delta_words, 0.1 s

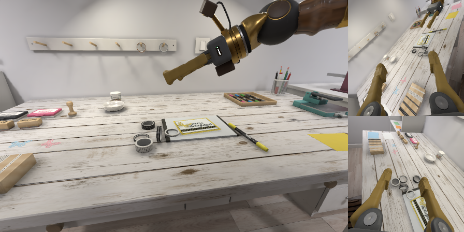R 7 47 371, -85 47 25, 31 5 95, 66. L -313 -45 186, 55 29 78, 75 24 -62, 100. Camera 250, 0 38 92, 100 0 0

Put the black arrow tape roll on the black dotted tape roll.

R left 18 down 66 away 21 tipaway 1 ccw 7 tipright 2 close 1 L right 0 tipaway 0
